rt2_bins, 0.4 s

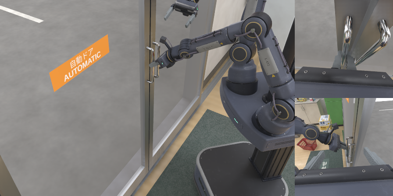R 368 -354 1137, 68 59 -43, 67 -74 4, 110. L 509 -256 967, 55 -53 -64, -69 -72 0, 12. Camera 804 920 1789, -17 -74 -65, -98 22 0

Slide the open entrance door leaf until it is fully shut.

0 128 128 128 128 128 128 0 124 124 128 128 128 126 255
